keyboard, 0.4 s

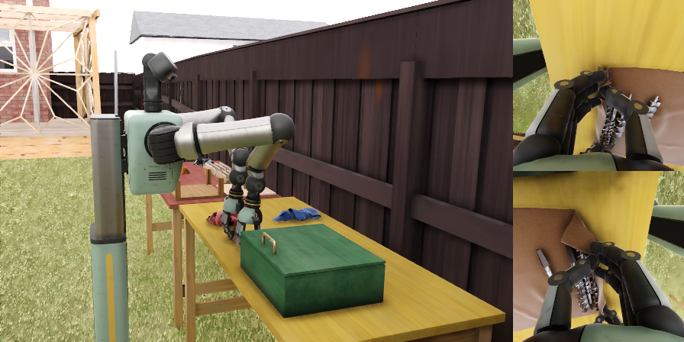R -32 595 1727, -14 99 -5, -94 -15 -30, 0, tips 0 -10 145, 23 -3 145, 0 6 149, -23 -2 144. L -97 604 1902, -12 99 -4, 94 13 31, 0, tips 0 10 145, 23 1 145, 0 -7 149, -23 0 145. Base. Camera 634, 0 18 98, 100 -1 0

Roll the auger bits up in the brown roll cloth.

R> d7 r6 w2 k1 j3 L> d7 r8 w2 k1 j3
